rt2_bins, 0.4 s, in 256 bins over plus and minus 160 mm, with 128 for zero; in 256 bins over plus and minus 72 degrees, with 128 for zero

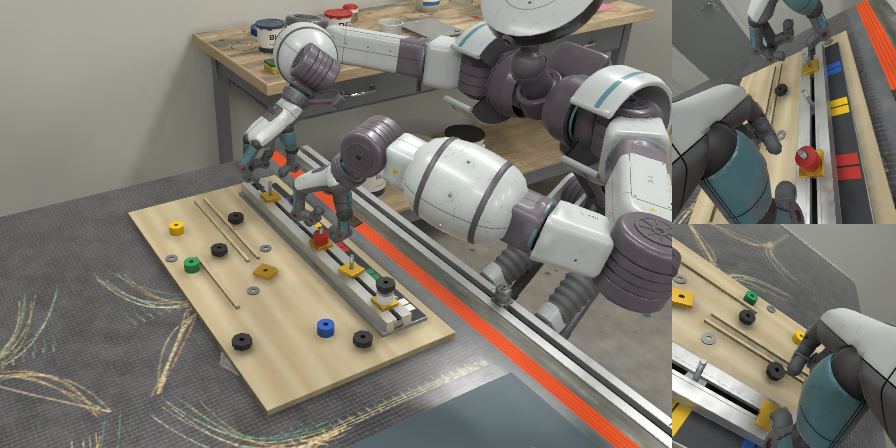R 699 -194 94, 6 -1 -100, 100 1 6, 27, tips 24 25 133, 25 91 135, 9 54 93. L 711 41 92, 2 -3 -100, -38 92 -3, 21, tips 24 -29 133, 25 -87 135, 9 -54 93. Base. Camera 1296 1041 806, -45 -73 -52, -85 52 1

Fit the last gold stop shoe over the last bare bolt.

0 162 187 132 128 128 143 198 128 128 128 128 128 128 128 128 128 160 190 126 128 128 168 209 128 128 128 128 128 128 128 128 128 128 128 128
